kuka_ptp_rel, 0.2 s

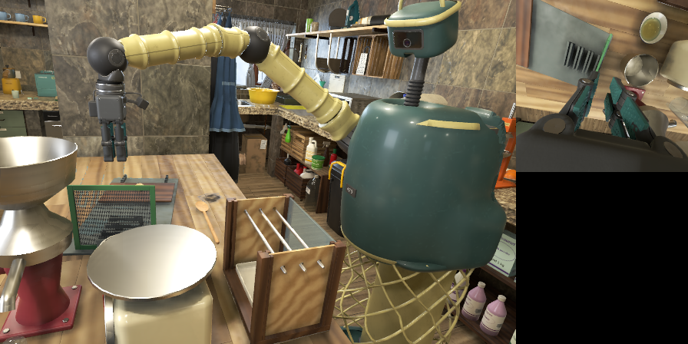R joints 128 8 45 65 -38 -79 34, 894 -5 303, 0 0 -100, -3 100 0, 22. Torso joints 651. Base. Camera 744 831 557, -25 -91 -34, -97 24 8

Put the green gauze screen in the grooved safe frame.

PTP_REL {A1 -1.21, A2 -0.34, A3 -1.34, A4 -2.11, A5 0.40, A6 0.05, A7 2.37}
